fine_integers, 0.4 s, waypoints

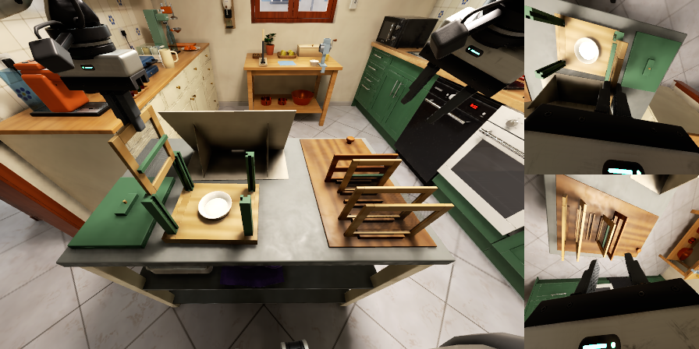R 408 -332 367, 36 -11 -93, 85 45 28, 46. L 461 218 328, 0 0 -100, 11 99 0, 7. Base. Head -5 46. Camera 121 -8 507, 70 -7 -71, -9 -100 0
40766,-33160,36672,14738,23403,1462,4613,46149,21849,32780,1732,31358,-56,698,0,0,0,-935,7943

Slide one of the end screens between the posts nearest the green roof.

40760,-33159,36659,14740,23405,1463,4613,46184,21874,23159,1716,31358,-49,46,0,1,0,-913,7944
